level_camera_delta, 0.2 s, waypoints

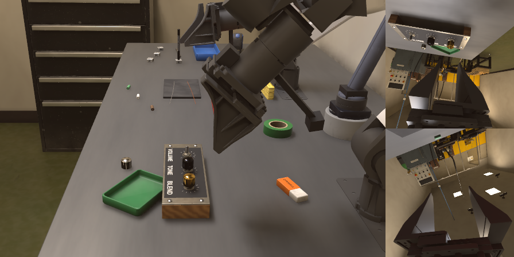R -13 267 1155, -97 11 -20, 18 -12 -98, 75. L 48 281 577, -66 75 3, -4 1 -100, 36. Camera 393, 1 41 91, 100 -2 0

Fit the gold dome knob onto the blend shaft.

done
